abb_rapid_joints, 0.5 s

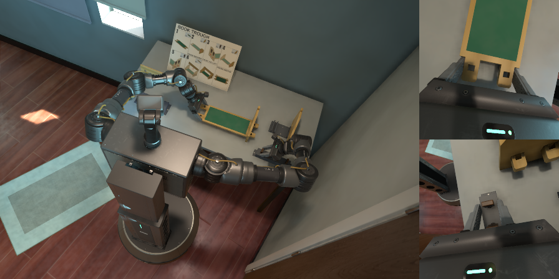R joints 86 79 -108 91 -57 33 20, 412 -480 54, 4 58 -81, 100 -7 0, 36. L joints 69 7 -79 74 -63 -6 56, 544 -78 30, -1 -54 -84, -100 2 -1, 97. Torso joints 719. Base. Camera -431 -278 1569, 47 6 -88, 32 -94 10
T_ROB_R: MoveAbsJ [85.7,78.5,-107.6,91.3,-57.0,32.7,19.6], vmax, fine, tool0;
T_ROB_R: g_MoveTo 35.7;
T_ROB_L: MoveAbsJ [68.9,7.0,-78.9,73.8,-62.9,-6.2,56.3], vmax, fine, tool0;
T_ROB_L: g_MoveTo 96.5;
Set_torso [718.7];
Set_base [0.0,0.0,0.0];

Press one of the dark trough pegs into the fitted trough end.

T_ROB_R: MoveAbsJ [85.7,78.6,-107.6,91.2,-57.1,32.7,19.5], vmax, fine, tool0;
T_ROB_R: g_MoveTo 0.0;
T_ROB_L: MoveAbsJ [68.7,7.3,-78.6,74.0,-62.5,-5.9,56.1], vmax, fine, tool0;
T_ROB_L: g_MoveTo 86.5;
